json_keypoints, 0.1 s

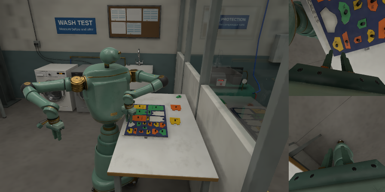R 300 -446 124, 0 0 -100, -83 -56 0, 26. L 297 70 99, 0 0 -100, 91 42 0, 26. Base. Camera 1409 -444 827, -80 47 -39, 50 86 1
{"right": {"points": [299.8, -446.1, 243.6, 318.6, -432.9, 123.6, 280.7, -458.9, 123.6]}, "left": {"points": [296.7, 70.1, 219.2, 318.0, 79.3, 99.2, 276.5, 59.9, 99.1]}, "base": [0.0, 0.0, 0.000]}

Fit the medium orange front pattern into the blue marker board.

{"right": {"points": [300.0, -446.2, 243.5, 318.7, -433.1, 123.5, 280.9, -459.0, 123.5]}, "left": {"points": [296.8, 69.8, 219.1, 318.0, 79.2, 99.2, 276.5, 59.8, 99.1]}, "base": [-2.8, 2.5, 0.000]}
